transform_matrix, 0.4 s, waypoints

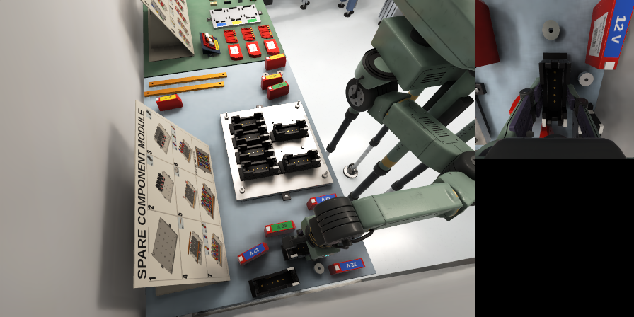R 541 399 893, 0 0 -100, -1 100 0, 39. Base. Camera 734 491 1596, -8 -48 -87, -98 19 -2
matrix: -1.000 -0.013 0.000 0.541 -0.013 1.000 0.000 0.399 0.000 0.000 -1.000 0.893; gripper: 0.039
base: 0.000 0.000 0.000

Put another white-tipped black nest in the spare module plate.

matrix: -0.997 0.082 0.001 0.539 0.082 0.997 0.005 0.390 -0.001 0.005 -1.000 0.965; gripper: 0.031
